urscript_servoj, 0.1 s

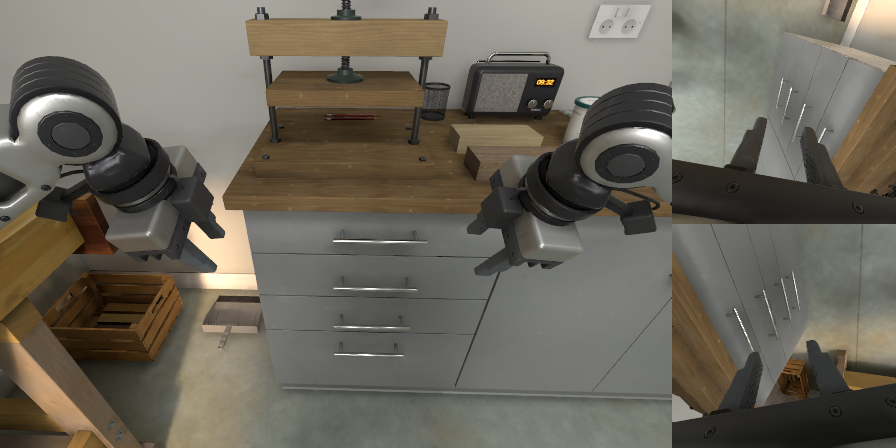R joints 83 58 -71 121 74 -82 -29, 464 -191 199, 45 15 -88, -89 3 -45, 49. L joints 67 45 -48 119 71 -101 -32, 450 160 211, 36 -18 -91, 93 -2 37, 38. Torso joints 342. Base. Head 0 35. Camera 128 0 473, 82 0 -57, 0 -100 0
servoj([1.4403, 1.0042, -1.2460, 2.1040, 1.2843, -1.4319, -0.5008]) # right
rq_move(141) # right
servoj([1.1613, 0.7825, -0.8351, 2.0766, 1.2414, -1.7542, -0.5542]) # left
rq_move(166) # left
set_torso([0.342])
set_base([0.000, 0.000, 0.0000])
set_head([0.0017, 0.6114])

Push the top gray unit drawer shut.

servoj([1.4502, 1.0275, -1.2280, 2.1071, 1.3446, -1.4540, -0.5169]) # right
